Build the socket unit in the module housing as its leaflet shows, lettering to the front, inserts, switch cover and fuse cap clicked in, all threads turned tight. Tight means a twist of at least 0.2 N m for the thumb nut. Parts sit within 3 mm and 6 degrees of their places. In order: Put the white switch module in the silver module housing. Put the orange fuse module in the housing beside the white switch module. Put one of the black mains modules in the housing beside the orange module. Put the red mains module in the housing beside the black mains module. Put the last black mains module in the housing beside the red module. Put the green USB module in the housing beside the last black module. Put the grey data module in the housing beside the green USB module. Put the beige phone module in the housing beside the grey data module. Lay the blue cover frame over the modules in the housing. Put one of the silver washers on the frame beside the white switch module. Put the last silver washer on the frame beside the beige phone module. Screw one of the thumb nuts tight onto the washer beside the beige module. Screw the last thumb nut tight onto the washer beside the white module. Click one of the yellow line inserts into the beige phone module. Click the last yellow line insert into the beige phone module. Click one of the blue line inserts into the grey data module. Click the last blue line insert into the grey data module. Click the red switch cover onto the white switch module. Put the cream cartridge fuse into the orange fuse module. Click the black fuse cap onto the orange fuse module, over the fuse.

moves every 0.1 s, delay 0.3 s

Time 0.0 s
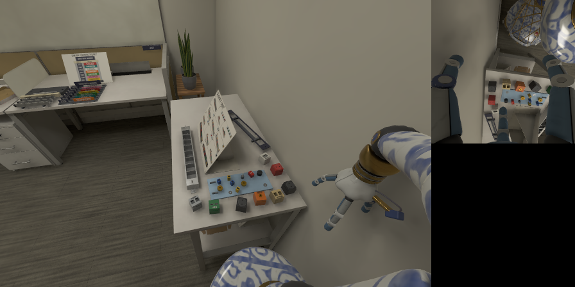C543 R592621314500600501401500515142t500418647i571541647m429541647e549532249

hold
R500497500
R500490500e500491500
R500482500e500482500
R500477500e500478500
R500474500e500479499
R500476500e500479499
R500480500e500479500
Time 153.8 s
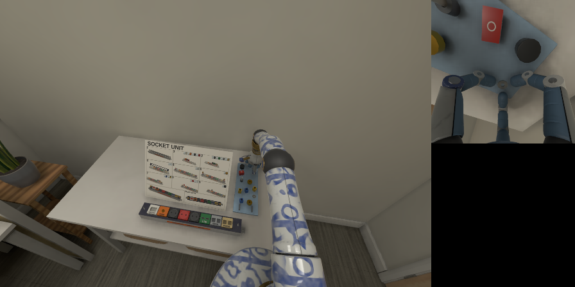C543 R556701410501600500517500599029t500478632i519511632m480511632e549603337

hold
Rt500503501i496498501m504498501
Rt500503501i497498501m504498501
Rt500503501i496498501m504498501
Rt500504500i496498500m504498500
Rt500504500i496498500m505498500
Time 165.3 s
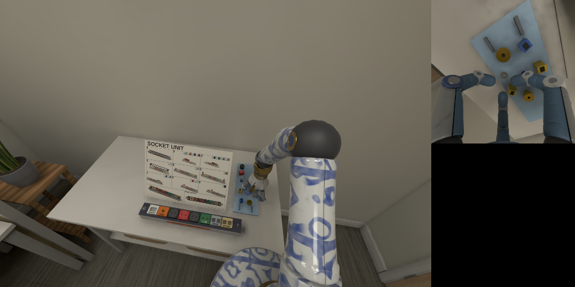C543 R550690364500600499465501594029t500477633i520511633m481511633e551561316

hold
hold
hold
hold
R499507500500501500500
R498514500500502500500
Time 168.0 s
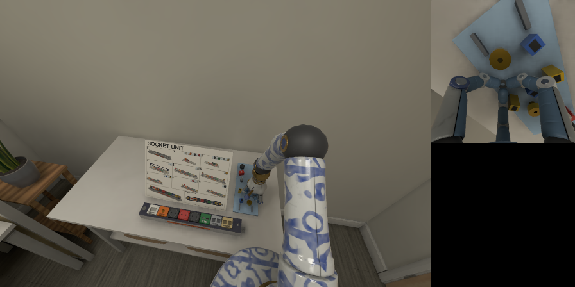C543 R550701365500600501467499594012t500486633i512507633m488507633e551568322

hold
R501499500
R501496500
R500493500
R499491499
R499488498500499500500
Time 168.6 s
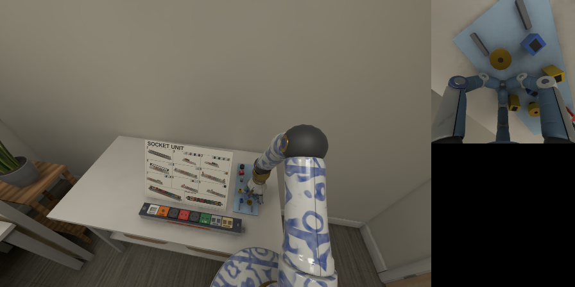C543 R550700365500600501467499594012t500485632i512507632m488506632e551568322

R497485496500497500500
R491481486500489500500
R484478474499480500500
R476478462499471500500
R471481454499465500500
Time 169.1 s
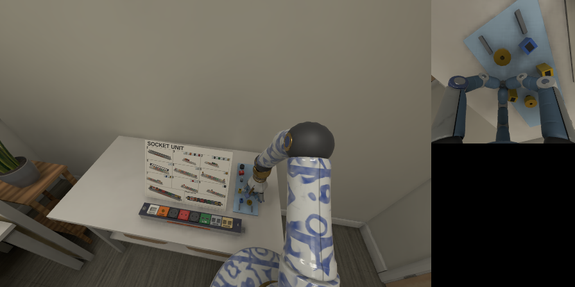C543 R549694363500600501463499593012t500485632i512507632m488506632e551564319

R469484450499462500500
R468487450499462500500
R472490455499466500500
R477495463499471500500
R484501475499480500500
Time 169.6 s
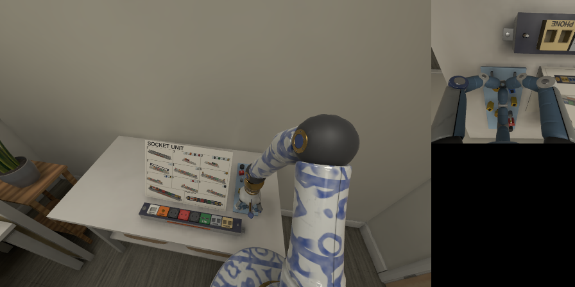C543 R533683338500600501413500550012t500485632i512507632m488506632e546548302

R490504486498489501500
R496504493498495501500
R499502497
R499501499500500500500
hold
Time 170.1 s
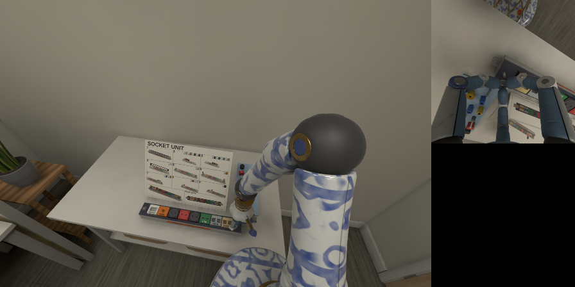C543 R526683326500600500402500519012t500485632i512507632m488506632e543545298

hold
hold
hold
R500506501
R499511501
R499510501
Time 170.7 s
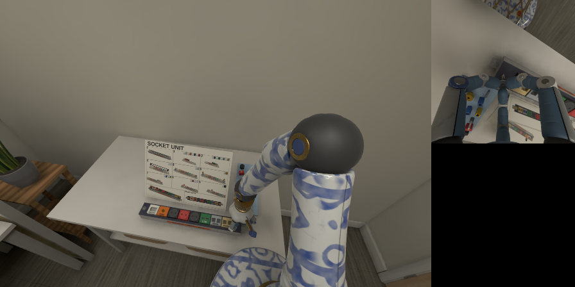C543 R525683325500600500402500519012t500485632i512507632m488506632e542545298

R500508500
R500507500
R500507500
R500507500
R500506500
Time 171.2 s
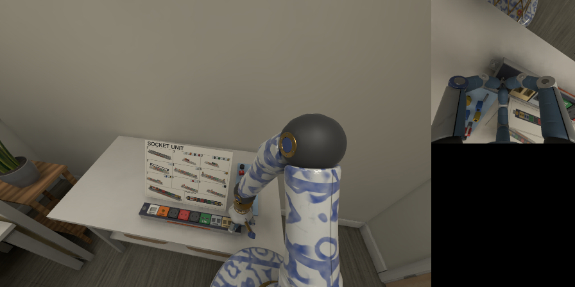C543 R525688326500600500402500519012t500485632i512507632m488506632e540548302

R500504500
hold
hold
hold
Rt500501500i498499499m502499499
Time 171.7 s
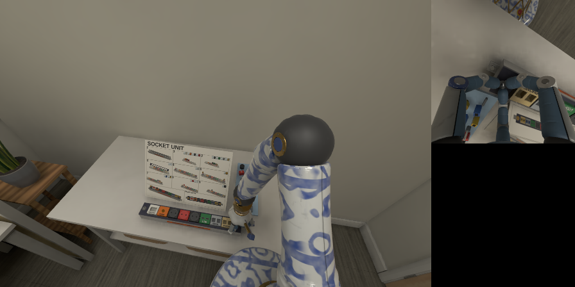C543 R525691326500600500402500519012t500485632i512507632m488506632e538550305

Rt500501500i499500500m501500500
R500499500t500499500i501501500m499501500
Rt500498500i502501500m498501500
Rt500497500i503501500m497501500
Rt500497500i504502500m496502500
Rm497502500
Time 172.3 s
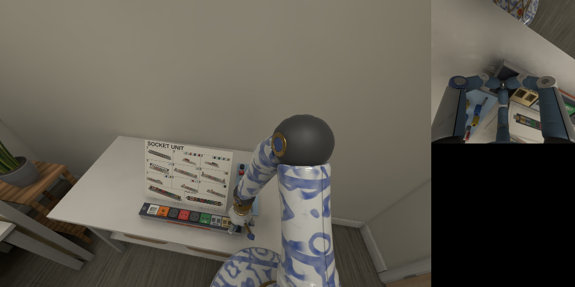C543 R525691326500600500402500519013t500485632i512507632m488507632e538550305

hold
R500499499
R500497499
R500493500
R501490500
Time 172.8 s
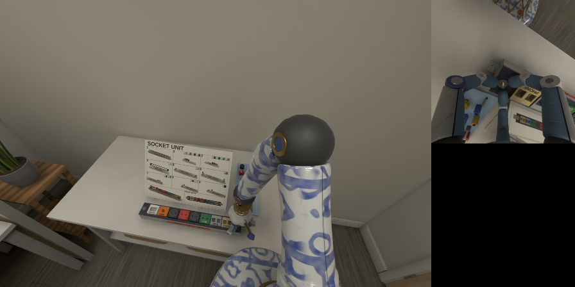C543 R525691326500600500402500519021t500482632i516509632m484509632e538550305

R501486500
R500480500
R500478500
R501483500
R500490500
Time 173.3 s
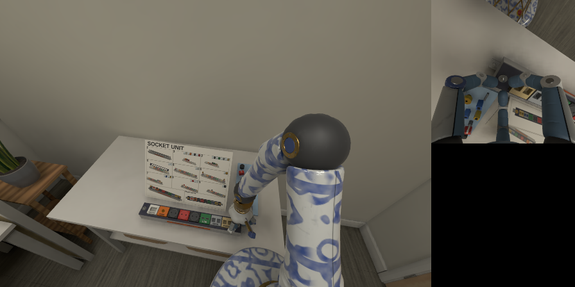C543 R525685326500600500402500519022t500482632i516509632m484509632e541547301

hold
R500499500
hold
hold
Rt500497503i502501503m498502503
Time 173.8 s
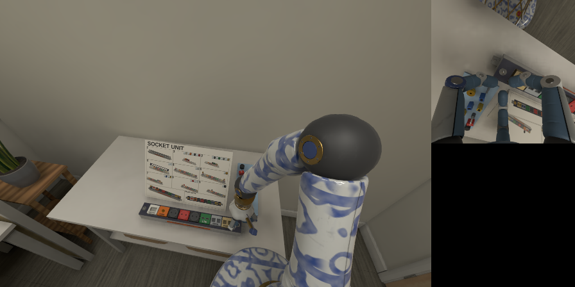C543 R525679326500600500402500519022t500482632i516509632m484509632e544543294

Rt500484511i514508511m486508511
Rt500464516i533519516m467520516
Rt500447511i547527511m453527511
Rt500455503i541524503m459524503
Rt500472498
hold
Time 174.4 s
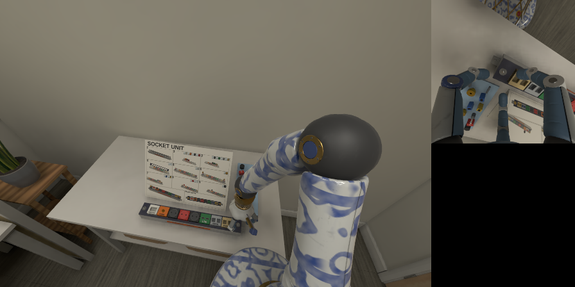C543 R525679326500600500402500519072t500456647i538522647m462522647e544543294

hold
hold
R504500507500499500500t500508500i496497500m504497500
R508500514500497500500t500512500i491494500m509494500
R515500524500495500500t500511499i490495499m509495499
R520500534501493500500t500508499i491495499m509495499
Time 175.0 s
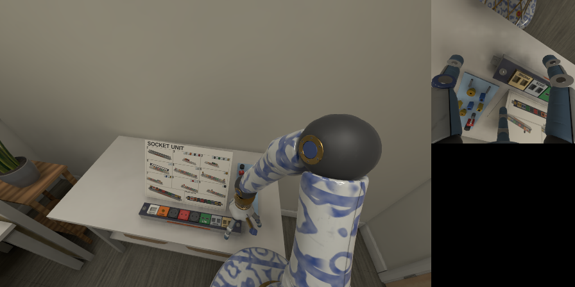C543 R525679326500600500402500519142t500418647i571541647m429541647e544543294

R525501544501492500500t500506499i491495499m509495499
R528504548500491500500t500505500i490494500m510494500
R525512542500492499500t500505500i489494500m511494500
R519519531501494499500t500506500i489494500m511494500
R510519518t500508500i489494500m511494500
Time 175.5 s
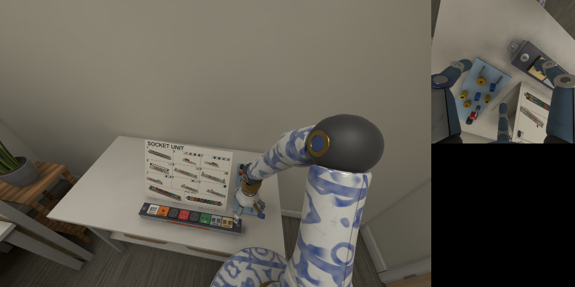C543 R534679341499600500400499509117t500433646i557533646m443533647e552547301

R504516507501499500500t500508500i489494500m511494500
R501510501t500509500i489494500m510494500
R499504500t500509500i490494500m510494500
Rt500509500i490494500m510494500
Rt500510500i490494500m510494500
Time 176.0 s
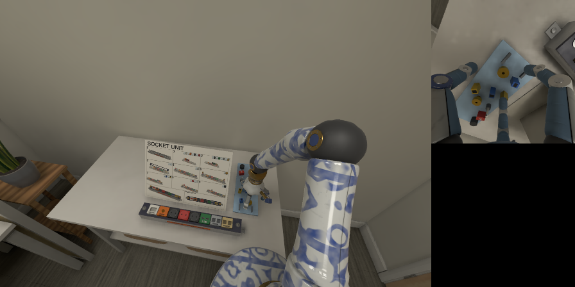C543 R543688355500600500400500499082t500445646i539523646m460523647e559558312

Rt500512500i492495500m509495500
Rt500512500i496497500m504497500
Rt500512500i497498500m503498500
Rt500501500m502499500
Rt500503499i493496498m507496498
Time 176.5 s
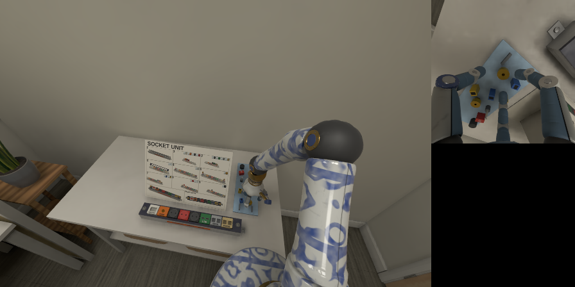C543 R542689355500600500400500499049t500461647i525515646m474515647e558558312

Rt500504500i499500500m501500500
Rt500504499i498499499m502499499
R501501500t500506499i495497498m505497498
R501507499t500502501i502501501m498501501
R500513498t500501500i499499500m501499500
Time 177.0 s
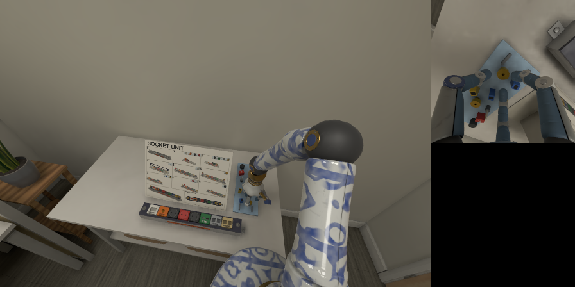C543 R542689355500600500400500499037t500469646i521512646m479512646e558558312

R500515499t500500501i505503502m496503502
R500512499i503502501m497502501
R500506500
hold
R500500500
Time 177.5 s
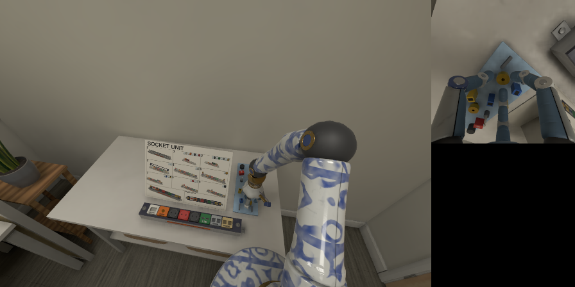C543 R543694355500600500400500499035t500473646i521512646m479512646e558561316

hold
Rt500504500i497498500m503498500
Rt500505500i496497500m505497500
Rt500505500i496497500
Rt500505500i495497500m505497500
Rt500505500i495498500m505497500
